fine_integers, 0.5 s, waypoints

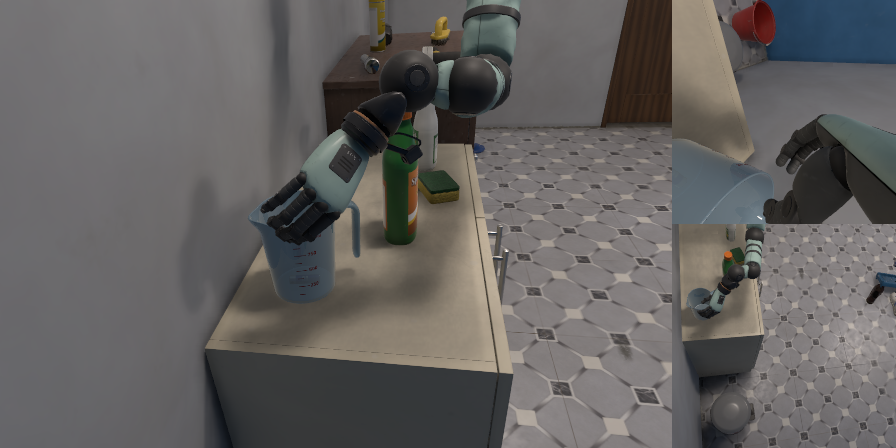R 570 198 160, 48 -63 -61, 64 73 -24, 38, tips 15 20 124, 23 73 125, 5 74 125, -13 73 122, -34 74 109. Base. Camera 784 728 477, -40 -76 -50, -86 50 -7
56968,19815,15987,6897,22035,-6553,3793,1522,2042,12392,2284,7320,12529,500,7351,12527,-1313,7333,12179,-3373,7405,10939,0,0,0

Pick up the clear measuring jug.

57174,19109,12046,6743,22152,-6415,2658,1526,2648,12461,2254,6495,12528,500,6784,12511,-1277,6438,12177,-3191,6514,10940,11,14,1
